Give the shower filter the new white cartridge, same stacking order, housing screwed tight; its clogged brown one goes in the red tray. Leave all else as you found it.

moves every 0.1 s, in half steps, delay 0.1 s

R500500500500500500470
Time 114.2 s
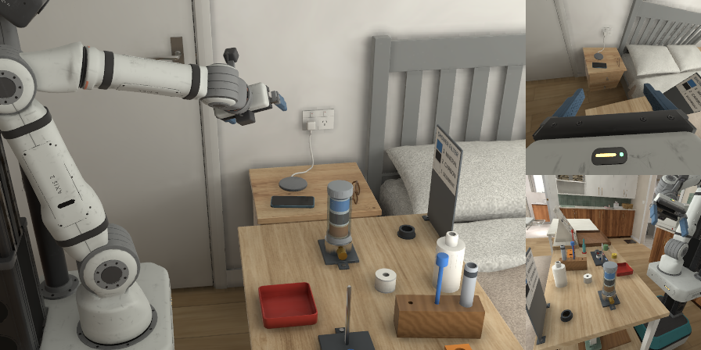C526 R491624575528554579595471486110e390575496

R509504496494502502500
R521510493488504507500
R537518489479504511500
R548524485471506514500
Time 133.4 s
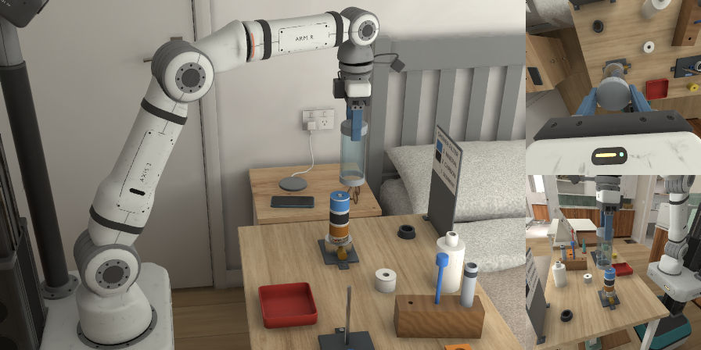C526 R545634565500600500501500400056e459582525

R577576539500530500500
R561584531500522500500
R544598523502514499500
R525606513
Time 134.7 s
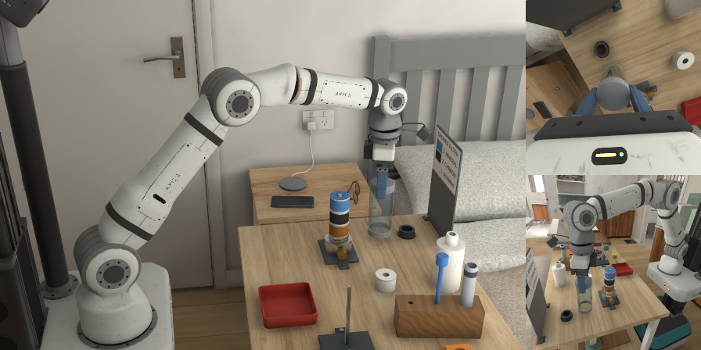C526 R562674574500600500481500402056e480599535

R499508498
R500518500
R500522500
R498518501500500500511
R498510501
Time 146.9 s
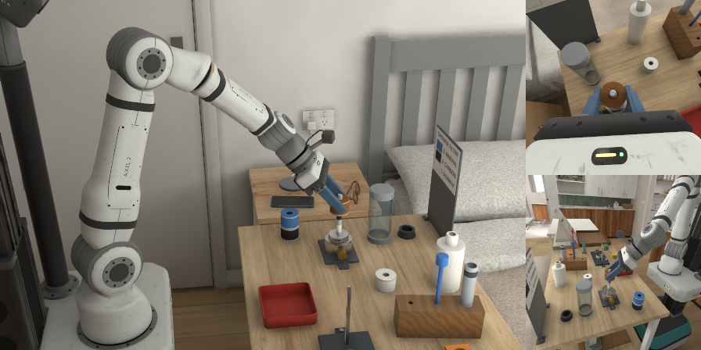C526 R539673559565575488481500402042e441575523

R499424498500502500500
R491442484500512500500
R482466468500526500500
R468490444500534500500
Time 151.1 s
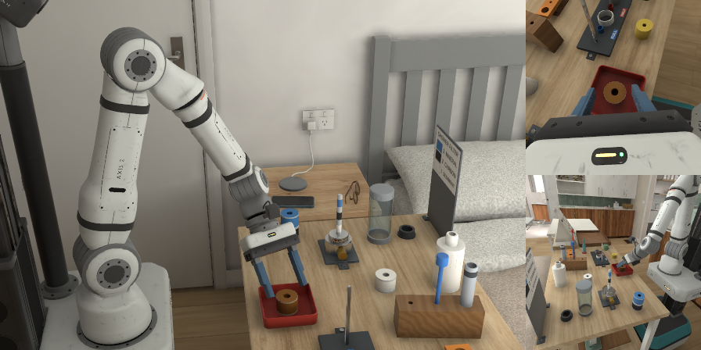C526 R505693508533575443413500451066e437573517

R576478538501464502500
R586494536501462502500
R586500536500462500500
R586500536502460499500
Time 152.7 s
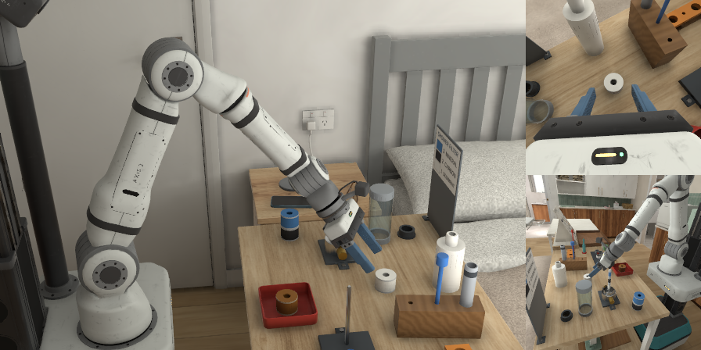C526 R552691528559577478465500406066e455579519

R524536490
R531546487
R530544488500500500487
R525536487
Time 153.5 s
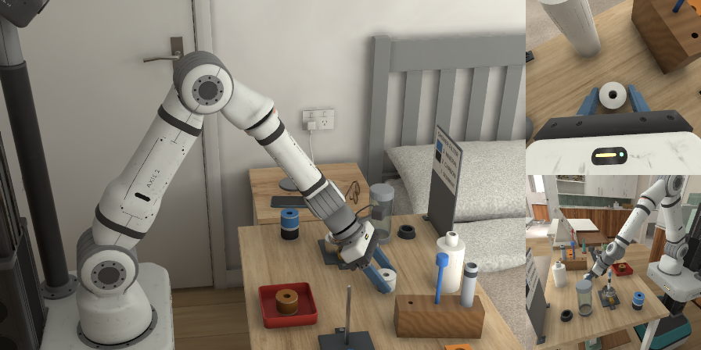C526 R560703524559578478465500406053e468586521

R500500500500500500484
hold
hold
hold
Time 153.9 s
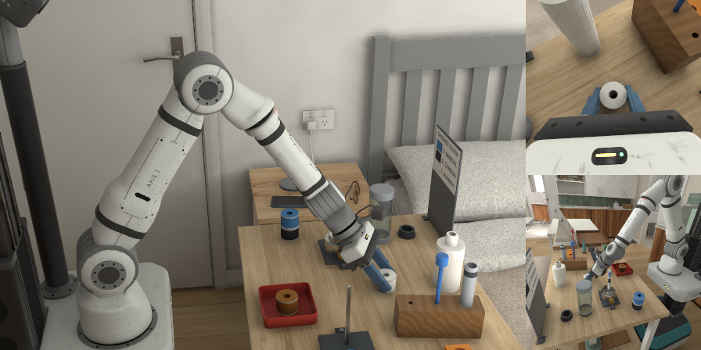C526 R560703524559578478465500406043e468586521

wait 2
R498470501
R495440504
R489412515500496500500
R485400526500494500500
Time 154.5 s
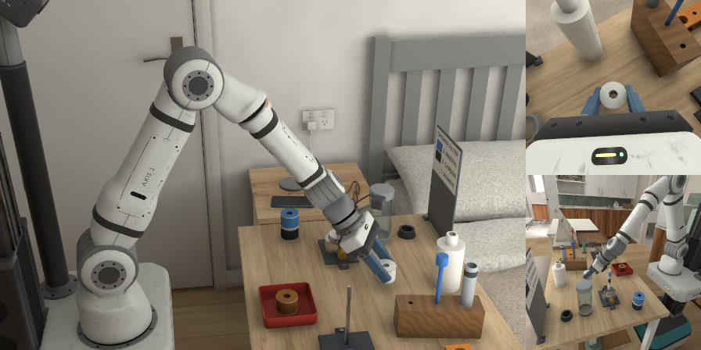C526 R559695525559577478465500406043e464584520

R481394532500492500500
R480394534500492500500
R477398540500492500500
R472404548500492500500
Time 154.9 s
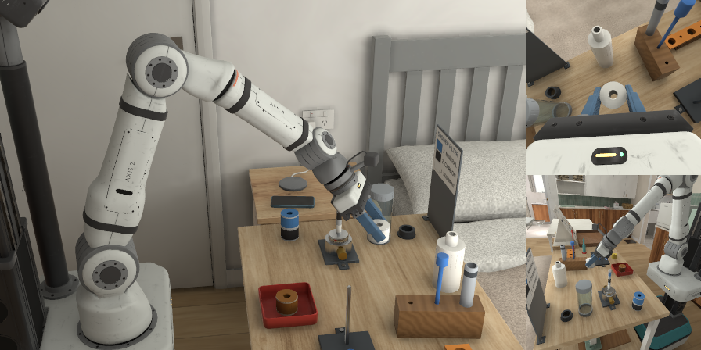C526 R556673532561577482471500404043e449577517

R463422561500492500500
R455444575500490500500
R447474587500490500500
R446498589501492502500
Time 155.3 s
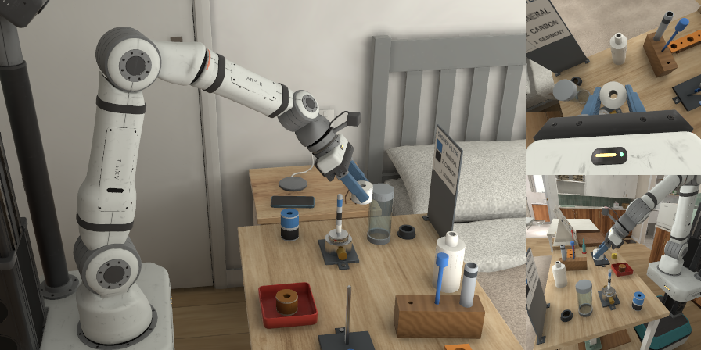C526 R547658546562577486477500403043e437573516

R456514572501494502500
R472520548500494500500
R486516523
hold
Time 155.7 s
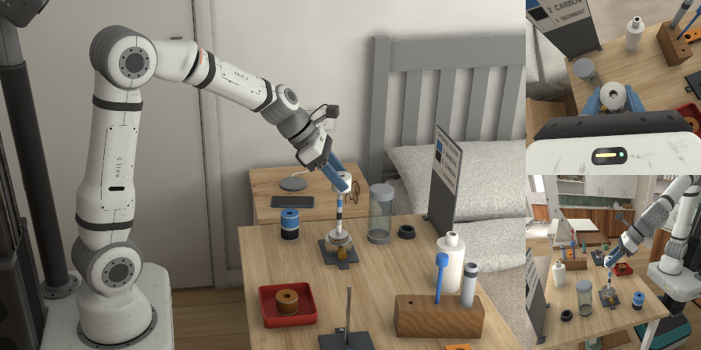C526 R539661559563577488482500402043e434573518

hold
R500500500
hold
R500508500
R500518500
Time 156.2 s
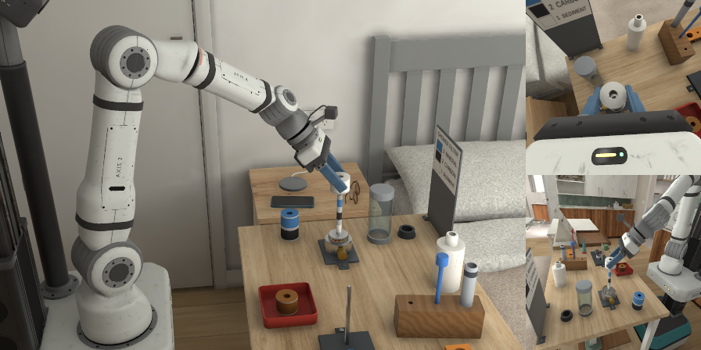C526 R539661559562577489482500402043e435573519

R500524500
R500522500
R500514500
hold
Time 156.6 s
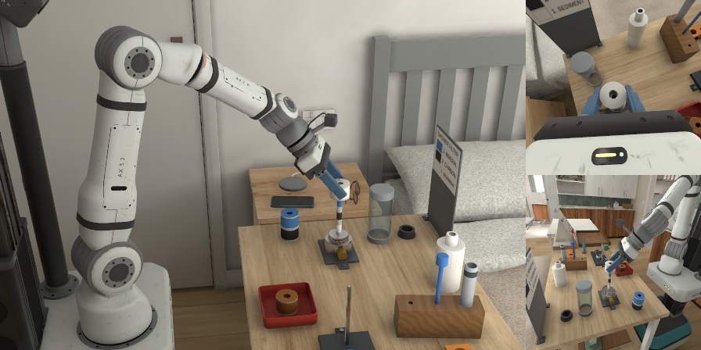C526 R539666559562577489482500402043e436574520

hold
hold
R500524500
R500552500
R503572501
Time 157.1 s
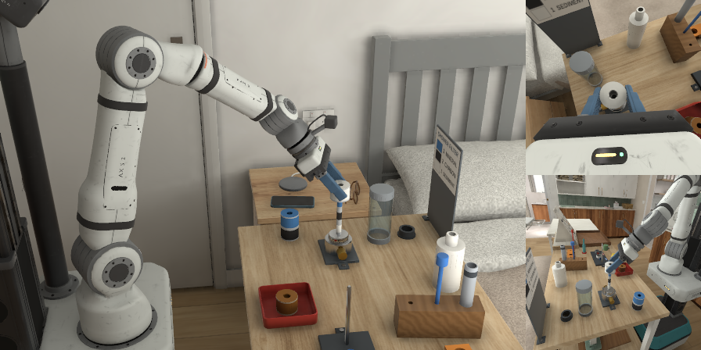C526 R539668559562577488482500402043e437574521

R500576500
R500574500
R500564500
R500546500
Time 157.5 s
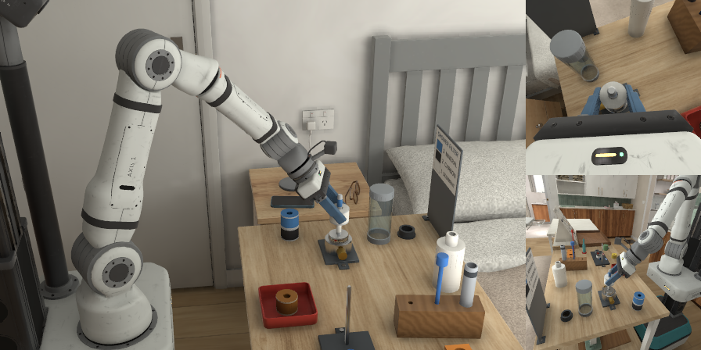C526 R539684559562577488482500402043e445577526

R498528501500500500511
R498512501
hold
hold
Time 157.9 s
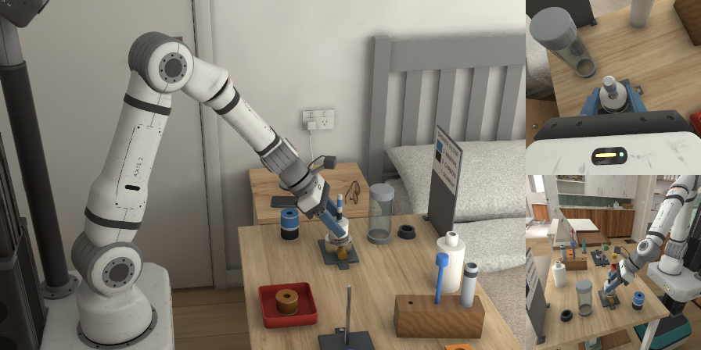C526 R539691559562577488482500402050e449579529

hold
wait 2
R482478503500500500512
R460454508
R433442517500496500500
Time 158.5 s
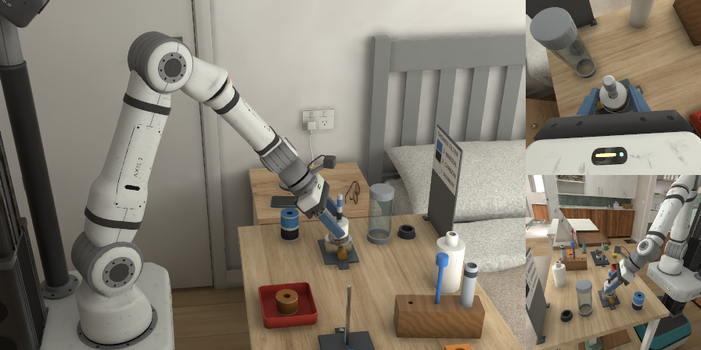C526 R538689560562577488482500402054e447578528

R416450528500492500500
R404474540499486498500
R397496545499482498500
R397510549499480498500
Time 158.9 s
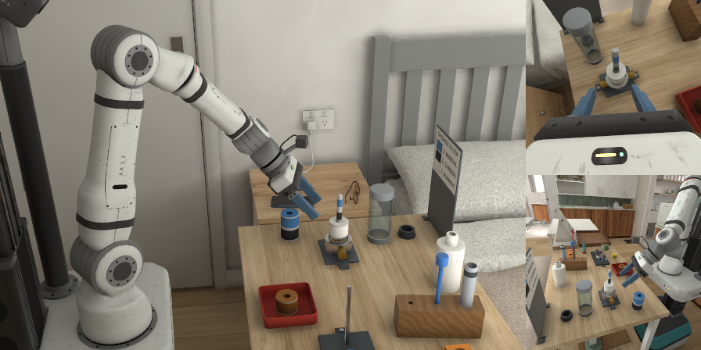C526 R521679565564577492487500401066e433573521

R399516549500480496500
R417524545500482496500
R442530537501484497500
R474528522
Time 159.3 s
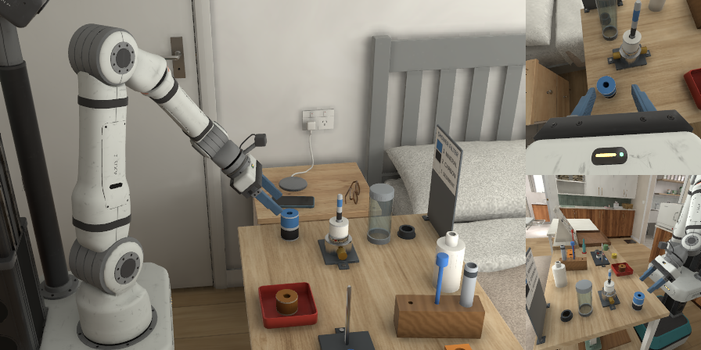C526 R500682574567574501501500400066e426572520

R497520508501496502500
R505510502
hold
hold
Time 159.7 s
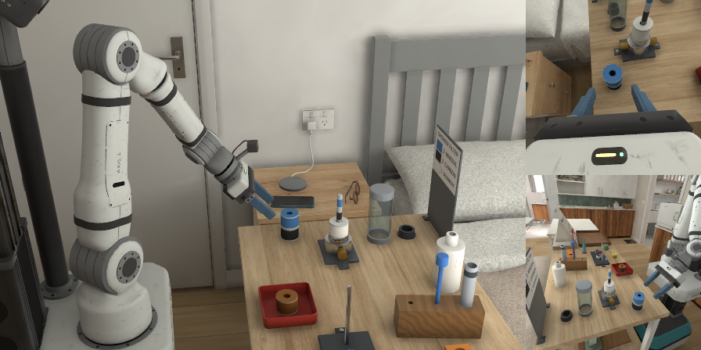C526 R498686577567575504505500400066e427573523

R515516500
R529532501
R540542503
R542544502
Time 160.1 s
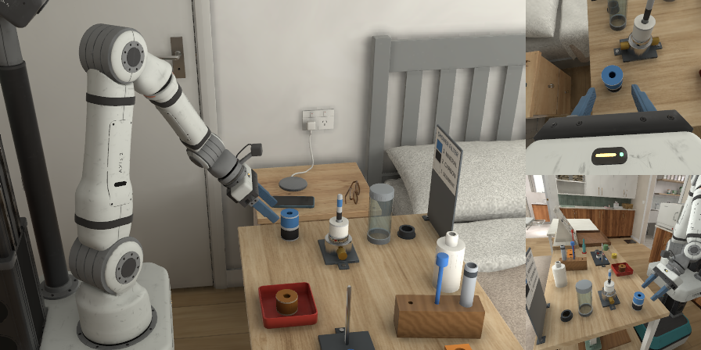C526 R501690577566575504505500400066e430574526

R539544501
R535540501500500500487
R529530501
R520522500
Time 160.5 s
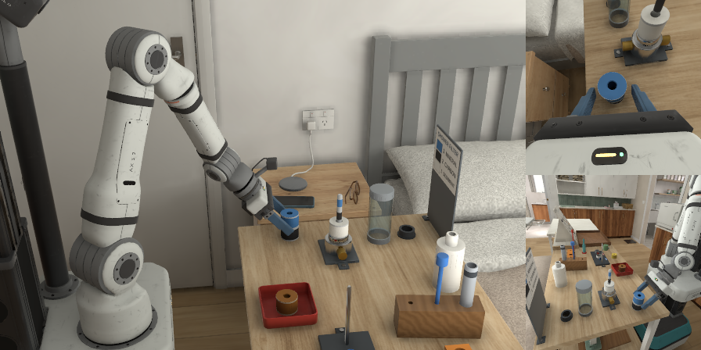C526 R509699578566575504505500400062e439578535

R511512500
hold
hold
R498498501499500498485
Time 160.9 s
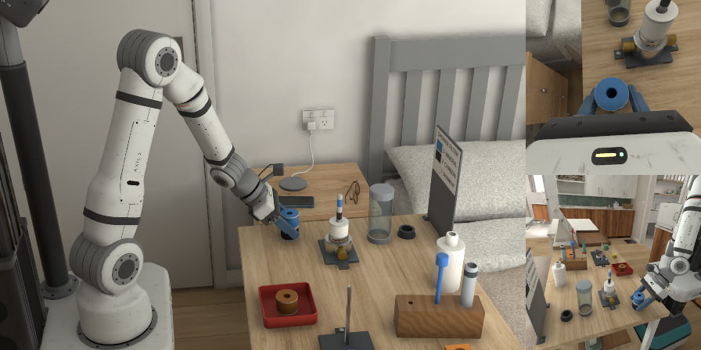C526 R512702578566575504505500400053e442579537

hold
R500500500500500500500
hold
hold
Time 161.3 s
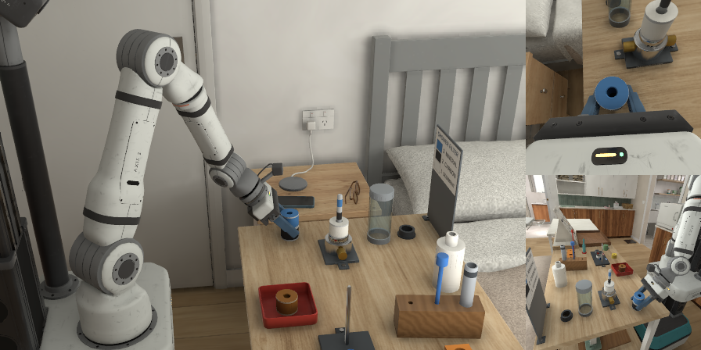C526 R512702578567574504505500400042e442579537

R500500500500500500494
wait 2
R501476497
R505450496
R513426490500504500500
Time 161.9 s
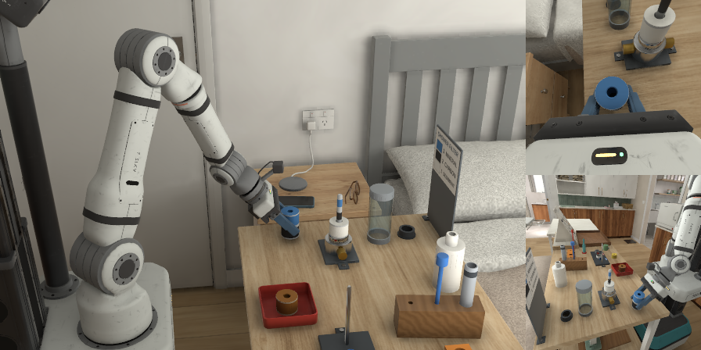C526 R512699578567574504505500400042e441579536

R525414483500508500500
R533410475500512500500
R538408471500512500500
R539410473498512501500
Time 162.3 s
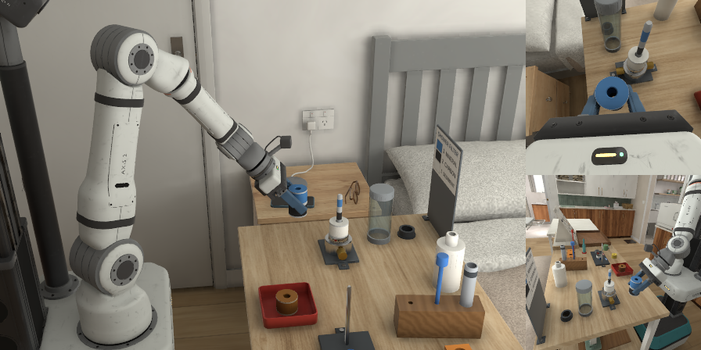C526 R517681574567575500499500400042e434574525

R539412473500512500500
R542414470499512498500
R548420465499510498500
R559446458500512500500
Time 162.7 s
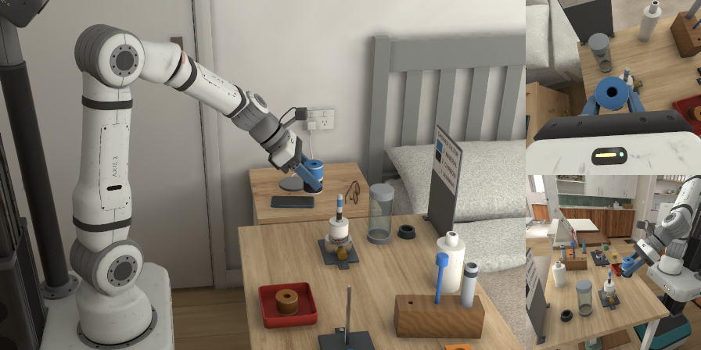C526 R526663568566575494491500400042e429572518

R564474456500514500500
R555502464499512498500
R538514476499508498500
R517512489
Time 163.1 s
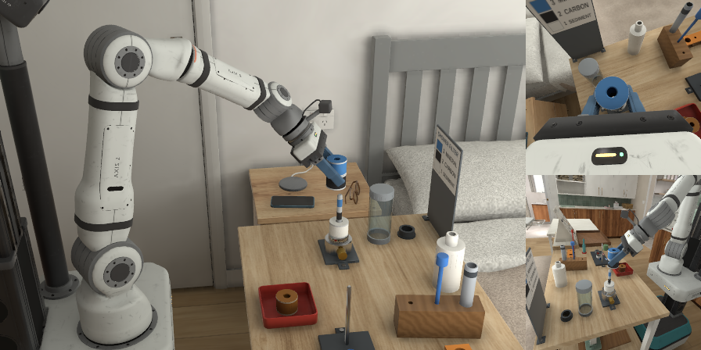C526 R538659560566575488482500402042e432573518

R505506496
hold
hold
R500508500
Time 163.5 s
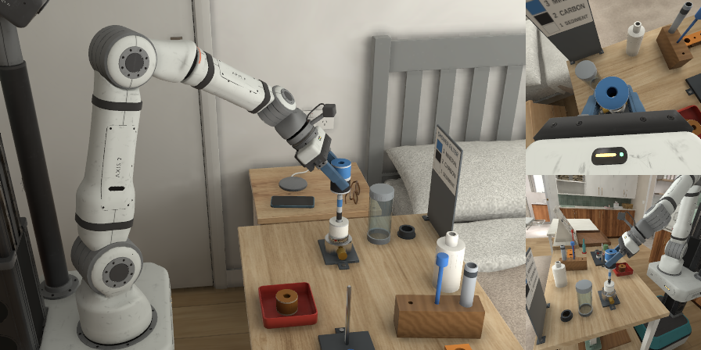C526 R540660559566574488481500402042e434573518

R498518501
R498524501
R500522500
R500512500
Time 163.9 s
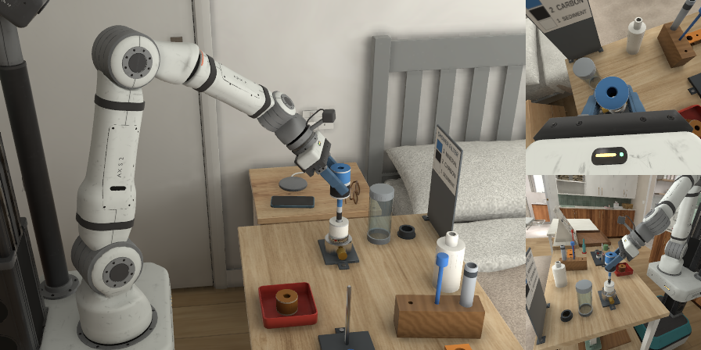C526 R539664559566574488481500402042e435573519

hold
hold
R500500500
R500504500
R500526500
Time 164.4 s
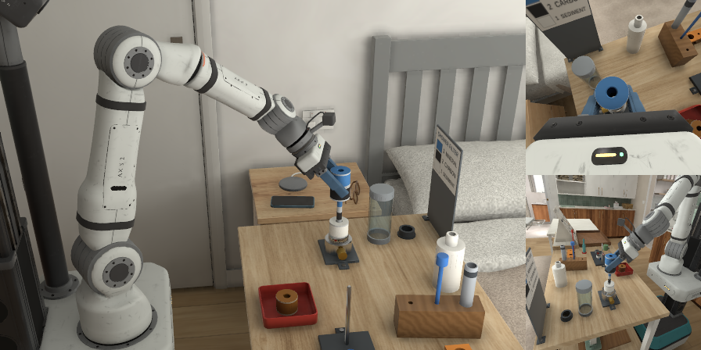C526 R539665559566574488481500402042e436574520

R500548500
R500562500
R500562500
R500546500
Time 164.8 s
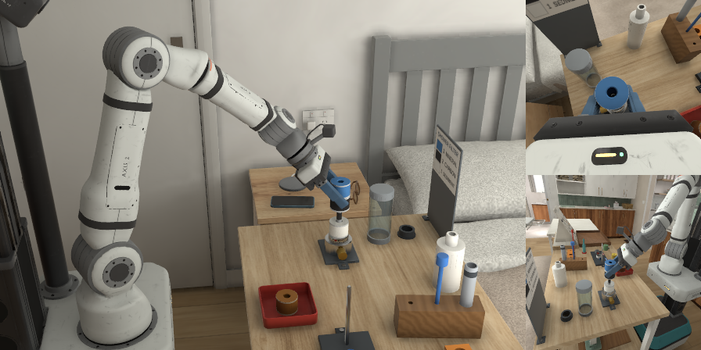C526 R539673559566574488481500402042e440575523

R500528500498500501512
R497512499
hold
R500500500
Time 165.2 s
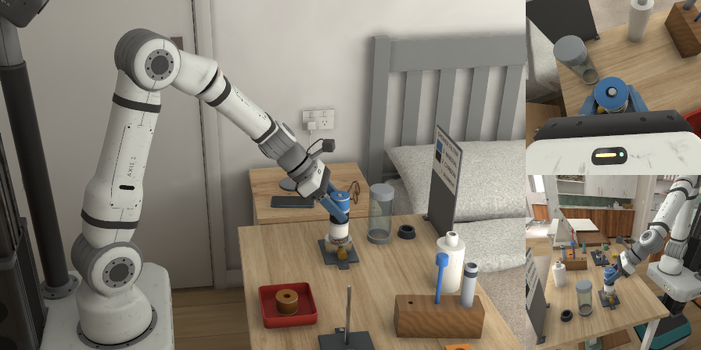C526 R539680559566574487481499402053e444576525

hold
hold
hold
R482478503500500500512
R464456508501498502526
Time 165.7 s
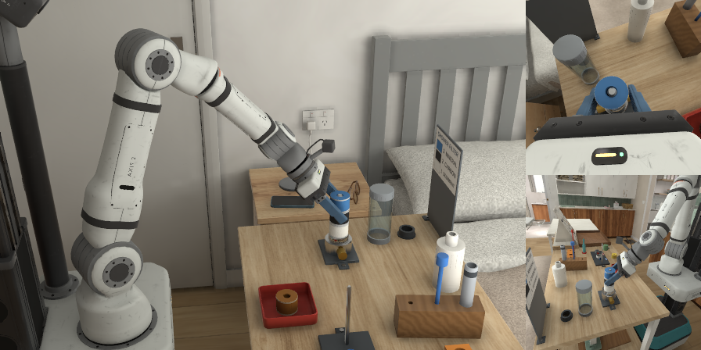C526 R539680559565574487481499402054e444576525

R462438513500496506500
R477436518501494513500
R506446519500490522500
R532458519500486530500
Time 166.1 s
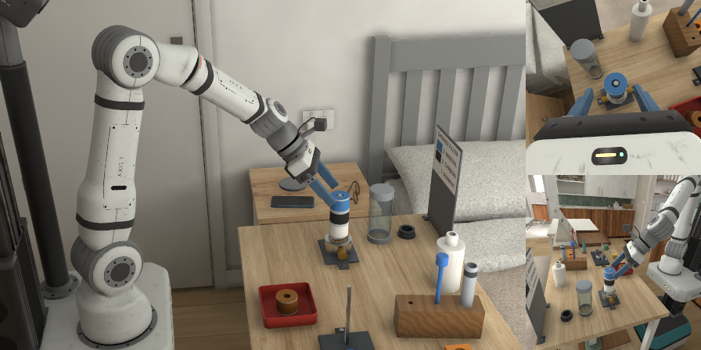C526 R533668562561578490485499401079e435573520

R550468521499484535500
R554470521499482535500
R557470522501482534500
R560472525501482534500
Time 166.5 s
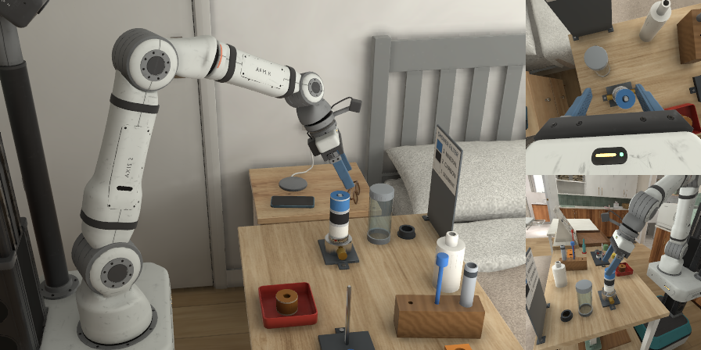C526 R543660567541591495497496400080e443576523

R558482524501482534500
R553494519500482532500
R550510516500482532500
R546524518500484532500
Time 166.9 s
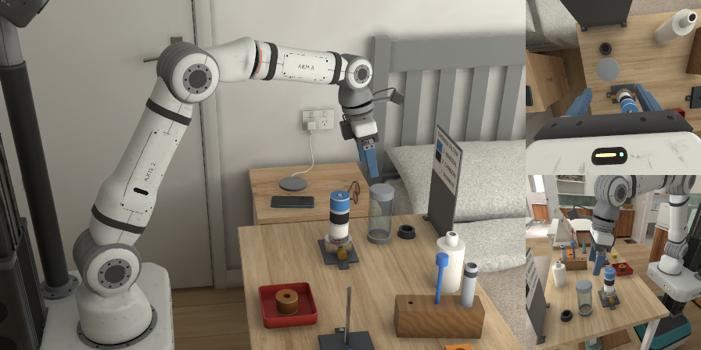C526 R555657571517598499511497401080e461584529

R536536513500488526500
R525540509501492517500
R512530504499496509500
R505520502499498503500
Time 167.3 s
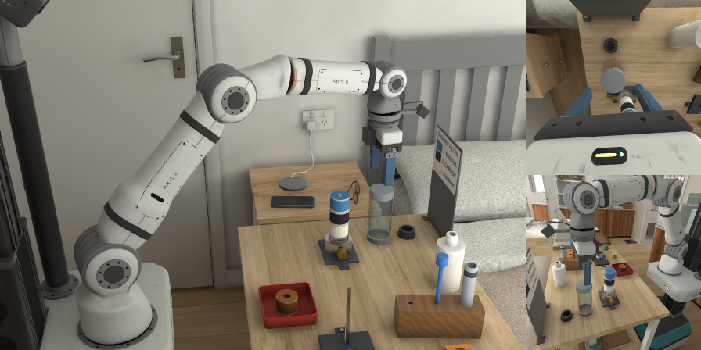C526 R562665574500600500519500402080e477597534

R500510500
hold
hold
hold
R500518500
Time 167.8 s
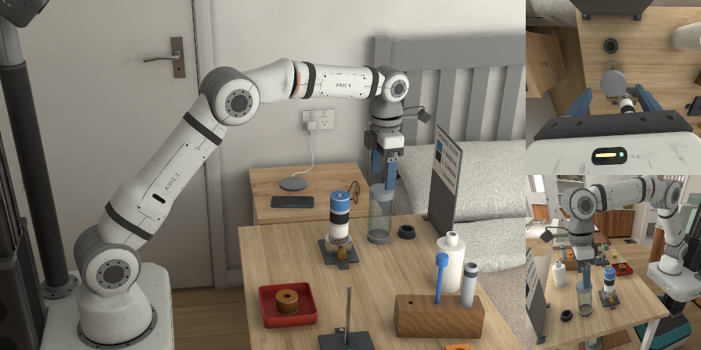C526 R562667574500600499520500402080e479598535

R502536499
R504546498
R502542499502500499486
R500536500
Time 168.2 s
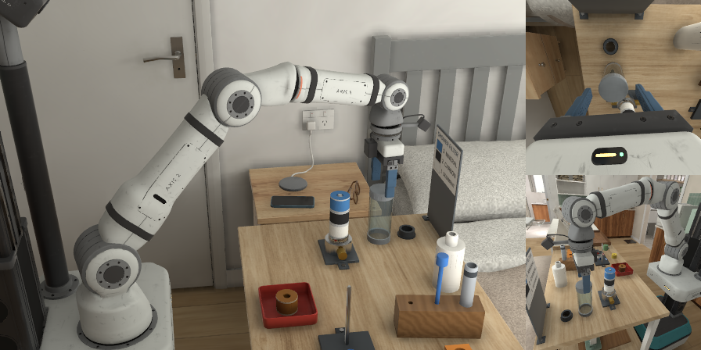C526 R563673574500600499520500402080e480599535

R500526500
R502514499
hold
hold
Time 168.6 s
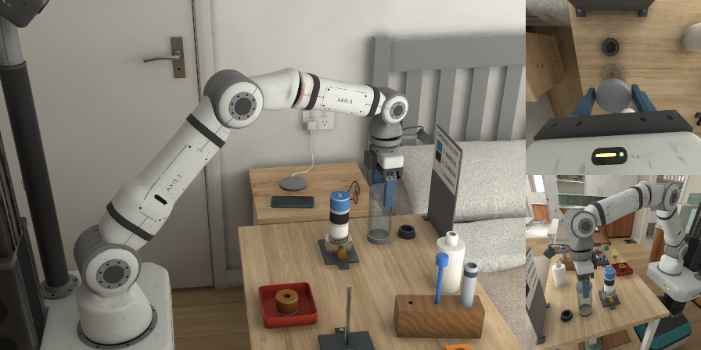C526 R563679574500600500520500402066e481600535

R498498501500500500479
hold
hold
hold
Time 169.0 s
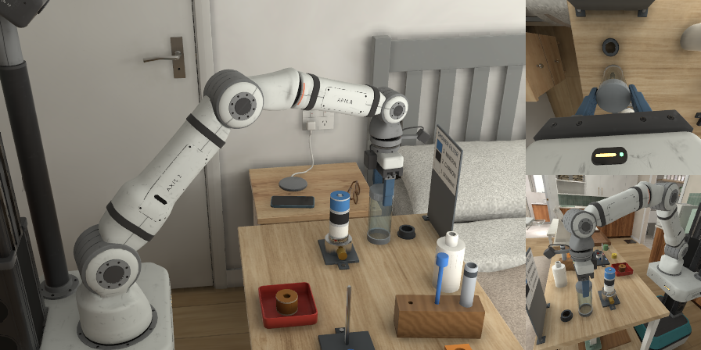C526 R563679574500600500520500402056e481600536

hold
hold
R499472498
R497444497
R490416496
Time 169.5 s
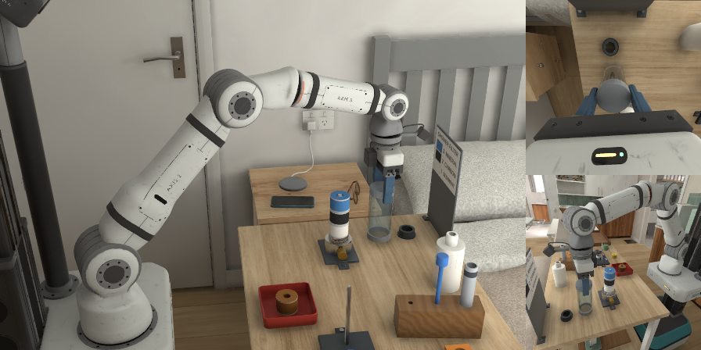C526 R563675574500600500520500402055e480600535

R482402492
R478394490
R475394487
R472396486
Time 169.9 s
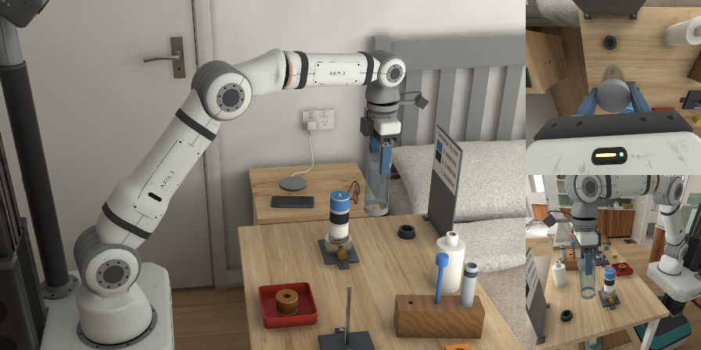C526 R559655572500600500520500402055e476595533

R467398483
R453410476
R438428470
R423460461
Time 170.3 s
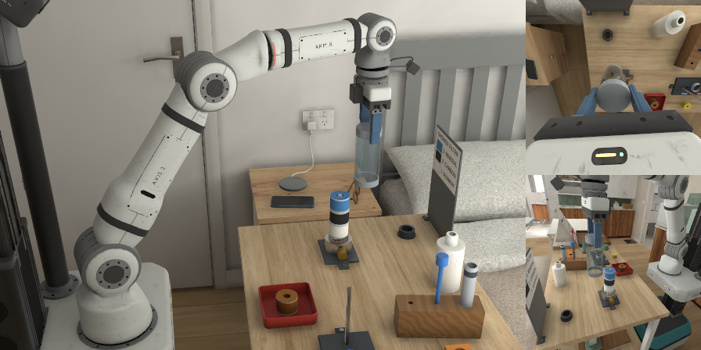C526 R551635568500600500520500402055e469589530

R418492458
R439514469
R470522484
R492522497
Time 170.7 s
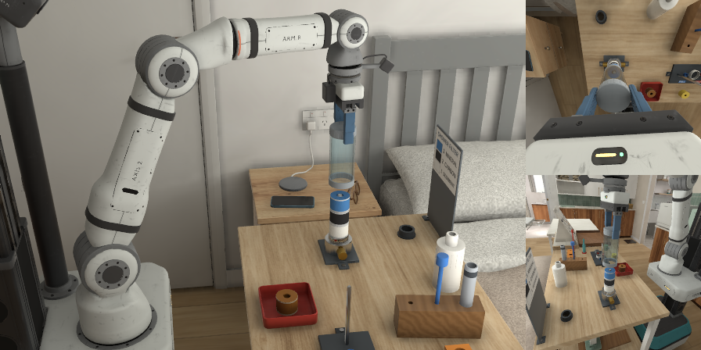C526 R537634560500600500520500402055e453579522

R497514499
R500506500
hold
hold
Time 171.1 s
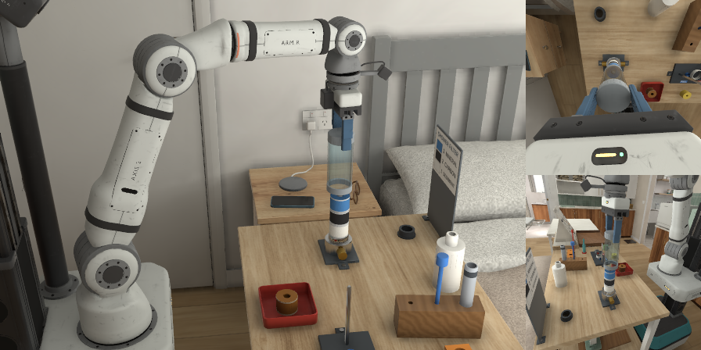C526 R536637560500600500520500402055e452578522

hold
R500510500
R503522501
R503528501
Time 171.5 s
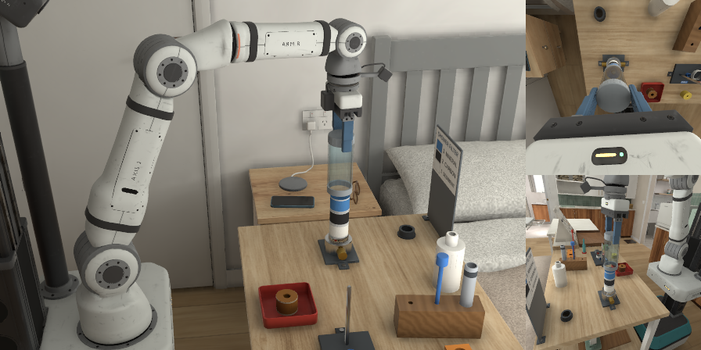C526 R536638560500600500520500402055e452578522

R500530500
R497542499
R500554500
R500564500
